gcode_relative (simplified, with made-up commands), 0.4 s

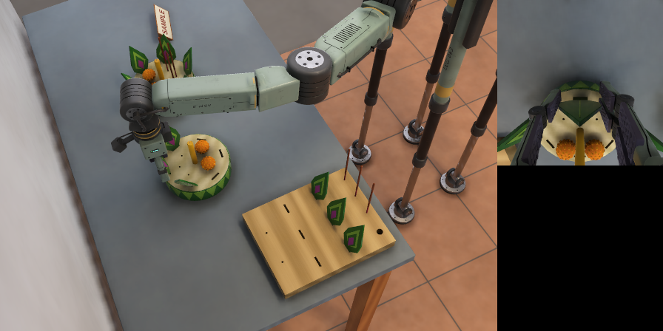R 895 83 819, 0 0 -100, -9 -100 0, 55. Base. Camera 933 844 1913, -17 -51 -84, -90 42 -7

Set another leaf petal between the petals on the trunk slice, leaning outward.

G91 G1 X0.0 Y0.2 Z-5.0 A0.0 B0.0 C0.0 S54.9
